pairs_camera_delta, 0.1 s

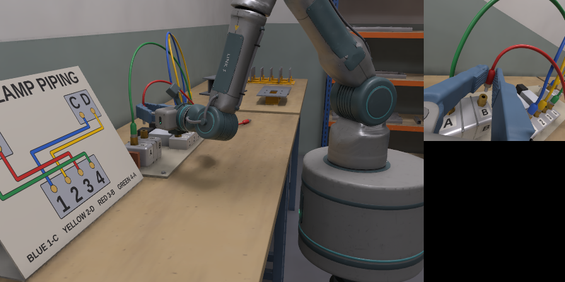R -173 -84 1116, -74 -18 65, 67 -21 71, 13. Base. Camera 374, 0 -96 -28

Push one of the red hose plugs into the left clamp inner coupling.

position x=-1 y=+6 z=+2 rotation rx=+0.5 ry=-0.1 rz=+0.4 grip=-13 | base forward=+0 left=+0 turn_left=+0.0
